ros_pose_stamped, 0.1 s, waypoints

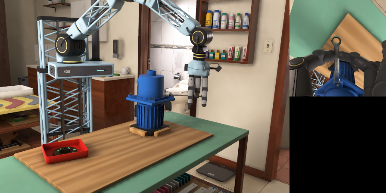R 750 402 989, -10 6 -99, 77 -62 -12, 5, tips 0 -17 159, 30 109 169, 0 11 160, -30 109 169. Base. Camera 1687 -442 1240, -84 50 -21, 51 86 2
pose: {position: {x: 0.7495, y: 0.4016, z: 0.9890}, orientation: {x: -0.900, y: -0.431, z: 0.035, w: 0.050}}
gripper: {position: 0.0047}
thumb: {thumb_x: 0.0000, thumb_y: -0.0170, thumb_z: 0.1587}
index: {index_x: 0.0303, index_y: 0.1092, index_z: 0.1688}
middle: {middle_x: 0.0000, middle_y: 0.0109, middle_z: 0.1600}
ring: {ring_x: -0.0303, ring_y: 0.1089, ring_z: 0.1690}
base: {forward: 0.0000, left: 0.0000, turn_left: 0.000}

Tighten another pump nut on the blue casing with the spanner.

pose: {position: {x: 0.7508, y: 0.4010, z: 0.9890}, orientation: {x: -0.898, y: -0.437, z: 0.034, w: 0.048}}
gripper: {position: 0.0000}
thumb: {thumb_x: 0.0000, thumb_y: -0.0116, thumb_z: 0.1553}
index: {index_x: 0.0303, index_y: 0.1084, index_z: 0.1693}
middle: {middle_x: 0.0000, middle_y: 0.0082, middle_z: 0.1588}
ring: {ring_x: -0.0303, ring_y: 0.1083, ring_z: 0.1693}
base: {forward: 0.0001, left: 0.0000, turn_left: 0.000}
